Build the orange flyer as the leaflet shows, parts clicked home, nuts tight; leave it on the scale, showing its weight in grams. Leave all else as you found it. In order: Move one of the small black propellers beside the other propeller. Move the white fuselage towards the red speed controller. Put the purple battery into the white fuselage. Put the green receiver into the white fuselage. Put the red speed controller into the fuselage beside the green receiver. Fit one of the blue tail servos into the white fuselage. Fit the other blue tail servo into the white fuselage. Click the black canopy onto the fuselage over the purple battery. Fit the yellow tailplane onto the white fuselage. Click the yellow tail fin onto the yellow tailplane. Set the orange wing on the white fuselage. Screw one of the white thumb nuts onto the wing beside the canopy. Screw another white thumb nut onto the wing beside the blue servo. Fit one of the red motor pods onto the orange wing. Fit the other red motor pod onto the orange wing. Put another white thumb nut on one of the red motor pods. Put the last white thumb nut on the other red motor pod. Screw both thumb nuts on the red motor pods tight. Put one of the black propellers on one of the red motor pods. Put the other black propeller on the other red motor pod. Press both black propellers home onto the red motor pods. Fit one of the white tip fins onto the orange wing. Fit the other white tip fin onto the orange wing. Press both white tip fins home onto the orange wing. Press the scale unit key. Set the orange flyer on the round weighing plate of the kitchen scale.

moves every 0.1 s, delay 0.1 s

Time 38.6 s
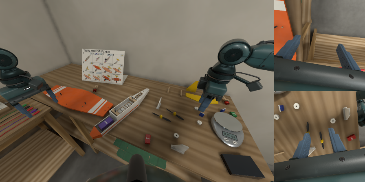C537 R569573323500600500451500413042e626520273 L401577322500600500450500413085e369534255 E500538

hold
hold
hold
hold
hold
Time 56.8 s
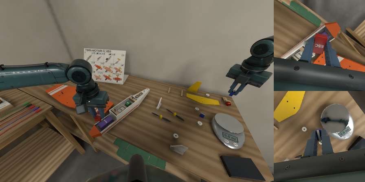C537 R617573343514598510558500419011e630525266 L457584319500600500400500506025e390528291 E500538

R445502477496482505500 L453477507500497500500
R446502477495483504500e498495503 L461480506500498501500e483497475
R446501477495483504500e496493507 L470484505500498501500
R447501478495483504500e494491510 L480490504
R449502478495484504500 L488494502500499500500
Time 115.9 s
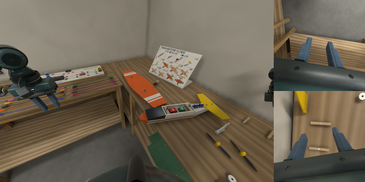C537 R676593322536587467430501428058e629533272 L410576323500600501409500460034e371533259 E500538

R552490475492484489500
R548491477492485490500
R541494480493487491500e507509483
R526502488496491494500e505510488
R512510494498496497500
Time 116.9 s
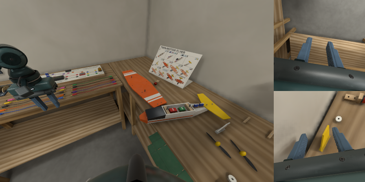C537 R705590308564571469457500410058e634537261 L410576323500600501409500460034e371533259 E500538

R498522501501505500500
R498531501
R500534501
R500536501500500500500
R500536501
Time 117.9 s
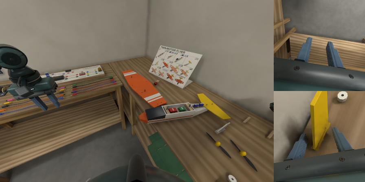C537 R705620308562571467453500412058e628549273 L410576323500600501409500460034e371533259 E500538

hold
hold
R500501501500500500463
hold
hold
hold
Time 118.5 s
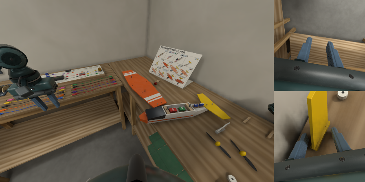C537 R705621308562571466452500412050e628550274 L410576323500600501409500460034e371533260 E500538

hold
hold
hold
hold
R500500499500500500494
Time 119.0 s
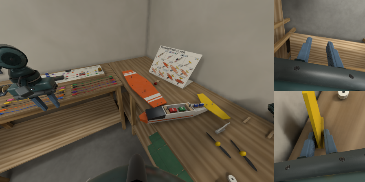C537 R705621309562571467453500412021e627550274 L410576323500600501409500460034e371533259 E500538

hold
hold
R500500500500500500497
R500500500500500500492
hold
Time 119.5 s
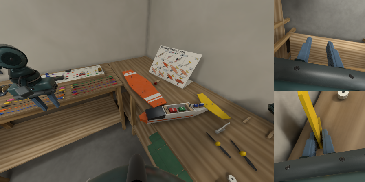C537 R705621308562571467453500412014e628550274 L410576323500600501409500460034e371533259 E500538

R500500500500500500504
hold
hold
hold
hold
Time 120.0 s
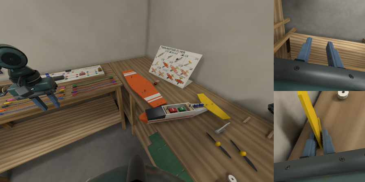C537 R705621308562571467453500412015e628550274 L410576323500600501409500460034e371533259 E500538

hold
hold
hold
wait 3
R500490500
R497480500
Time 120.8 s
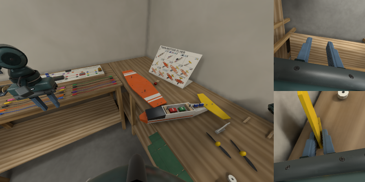C537 R705621308562571467453500412015e628550274 L410576323500600501409500460034e371533259 E500538

R484476501501496503500
R469478503501491506500
R458481505501487507500
R451483507501486508500
R448485507501485509500
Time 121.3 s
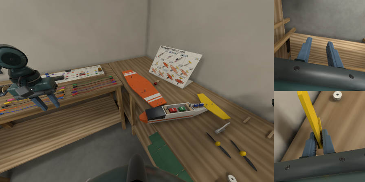C537 R694611310561575474463499407015e634541259 L410576323500600501409500460034e371533260 E500538

R447485507501485510500
R447485507501485510500
R447485507501485509500
R447485507501485509500
R446485507501485510500
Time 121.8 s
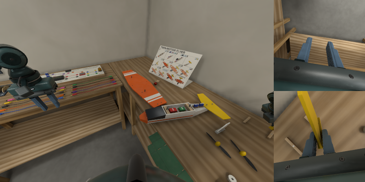C537 R666602314553584492489497401015e637541245 L410576323500600501409500460034e371533259 E500538

R446485507501485510500
R446485506501485510500
R446484506499485509500
R446484506498485509500
R446484506496485509500
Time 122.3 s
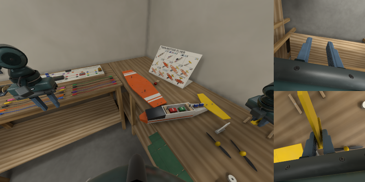C537 R639594317539592506516500401015e637540242 L410576323500600501409500460034e371533260 E500538

R446485505495484509500
R447484504495484508500e497488521 Le501500500
R447484504496485508500e495485522
R447483505496486508500
R447484504495485508500
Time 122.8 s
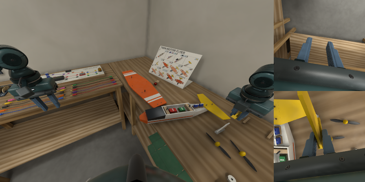C537 R613587320524597508540497409015e636536251 L410576323500600501409500460034e371533260 E500538

R447484504495485508500
R447484504495485508500
R451485504496486508500
R456486503496488507500
R465489502497491506500e489486519
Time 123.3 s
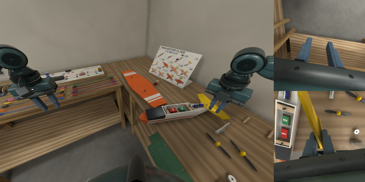C537 R583577322507600504566498425015e631529267 L410576323500600501409500460034e371533260 E500538

R475492502498493504500e491489514
R484494502499495503500
R490497501499497502500
hold
R499500500
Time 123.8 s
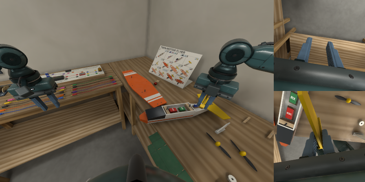C537 R570573323500600500574500433015e627524274 L410576323500600501409500460034e371533260 E500538

hold
R500500500
hold
B500500499
B501501497
B502502494
B502503491
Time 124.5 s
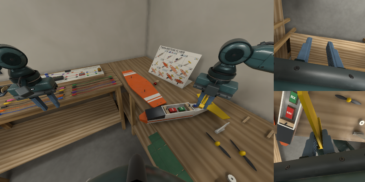C537 R570573323500600500574500433015e626525274 L410576323500600501409500460034e371533259 E500538

B503504489
B503504487
B504505486
R500500500 B504505484
B504506483
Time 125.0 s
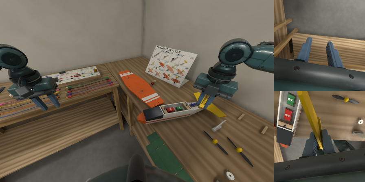C537 R570573323500600500574500433015e626524275 L410576323500600501409500460034e371533259 E500538

B504506482
B505506483
B505506483
B504505484
B503505485
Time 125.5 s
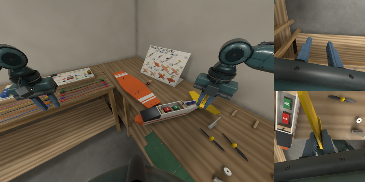C538 R570573323500600500574500433015e627524274 L410576323500600501409500460034e371533258 E500538

B503504487
B503504489
B503503491
B502502494
B501501497
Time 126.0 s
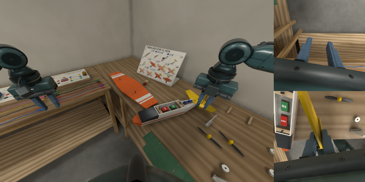C537 R570573323500600500574500433015e627524274 L410576323500600501409500460034e371533259 E500538

B500500498
B500501498
B501502496
B502502493
B503503490
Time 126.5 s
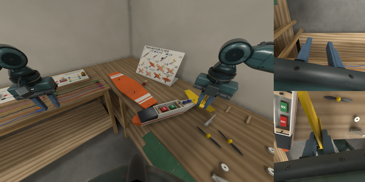C537 R570573323500600500574500433015e627524274 L410576323500600501409500460034e371533259 E500538

B503504488
B503505487
B504505485
B504505484
B504505483
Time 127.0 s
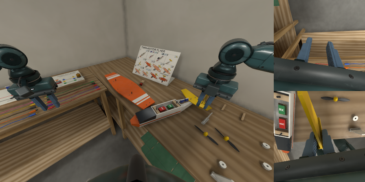C537 R570573323500600500574500433015e627524275 L410576323500600501409500460034e371533259 E500538

B504506483
B505506482
B505506482
B504506483
B504505485
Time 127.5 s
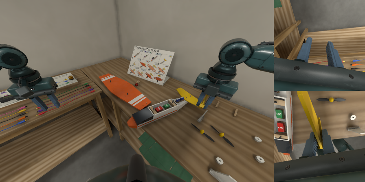C538 R570573323500600500574500433015e626524274 L410576323500600501409500460034e371533258 E500538

B504504486
B503504488
B502504490
B502503492
B502502494
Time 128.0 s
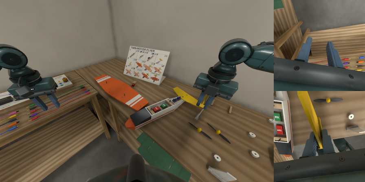C537 R570573323500600500574500433015e627524274 L410576323500600501409500460034e371533259 E500538

B501501496
hold
B500501498
B501501496
B502502493
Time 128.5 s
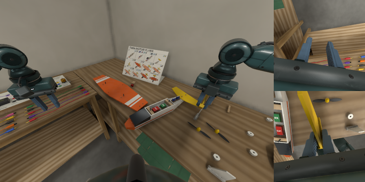C537 R570573323500600500574500433015e626524274 L410576323500600501409500460034e371533259 E500538

B503503491
B503504489
B503505487
B504505485
B504505483
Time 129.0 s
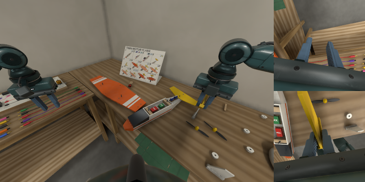C537 R570573323500600500574500433015e627524275 L410576323500600501409500460034e371533259 E500538

B504506483
B504506483
B505506483
B505506482
B505506483
